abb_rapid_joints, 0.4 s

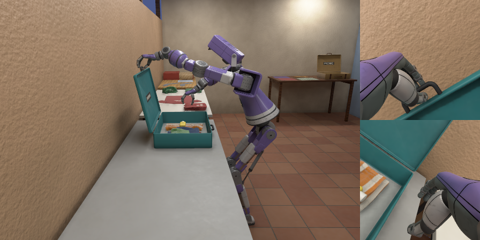R joints 72 92 -64 132 36 -46 64, 450 -326 178, 17 0 -98, 98 0 17, 62, tips 15 8 124, 21 85 125, 4 86 125, -13 87 121. L joints 131 -3 -70 32 38 -54 42, 793 -2 527, 57 0 -82, -82 0 -57, 14, tips 15 -32 124, 21 -61 126, 4 -62 126, -13 -61 122. Torso joints 426. Base. Camera 454 1949 683, 3 -96 -28, -100 -2 -2
T_ROB_R: MoveAbsJ [72.3,91.8,-63.7,131.9,36.3,-46.0,63.7], vmax, fine, tool0;
T_ROB_R: g_MoveTo 62.3;
T_ROB_R: Set_thumb [14.9,8.1,124.5];
T_ROB_R: Set_index [21.2,85.2,125.5];
T_ROB_R: Set_middle [4.3,85.7,125.4];
T_ROB_R: Set_ring [-12.9,86.7,121.4];
T_ROB_L: MoveAbsJ [131.4,-3.4,-69.9,31.8,37.7,-54.0,42.0], vmax, fine, tool0;
T_ROB_L: g_MoveTo 14.1;
T_ROB_L: Set_thumb [15.0,-32.1,124.3];
T_ROB_L: Set_index [20.8,-60.8,125.7];
T_ROB_L: Set_middle [3.9,-61.5,125.5];
T_ROB_L: Set_ring [-12.7,-60.6,121.9];
Set_torso [426.1];
Set_base [0.0,0.0,0.0];

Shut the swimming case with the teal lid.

T_ROB_R: g_MoveTo 62.6;
T_ROB_R: Set_thumb [14.9,8.2,124.4];
T_ROB_R: Set_index [21.2,85.4,125.5];
T_ROB_R: Set_middle [4.4,85.6,125.5];
T_ROB_L: MoveAbsJ [131.4,-3.4,-69.9,31.7,37.7,-54.0,42.0], vmax, fine, tool0;
T_ROB_L: g_MoveTo 0.0;
T_ROB_L: Set_thumb [16.4,-44.0,120.6];
T_ROB_L: Set_index [20.8,-52.6,122.7];
T_ROB_L: Set_middle [3.9,-57.1,124.0];
T_ROB_L: Set_ring [-12.6,-54.7,121.9];
Set_base [0.1,0.1,0.0];
